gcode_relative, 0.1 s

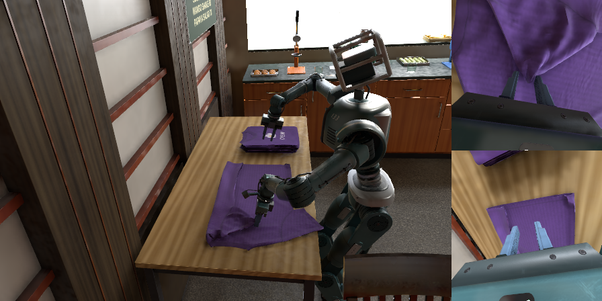R 414 -296 983, 26 0 -97, -97 -2 -26, 33. L 434 199 823, 28 1 -96, 0 -100 -1, 33. Base. Camera 296 1410 1811, 18 -87 -46, -98 -16 -7

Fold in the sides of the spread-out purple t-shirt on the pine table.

T2 G91 G1 X-4.1 Y-0.1 Z10.0 A-0.1 B0.7 C0.0 S55.2
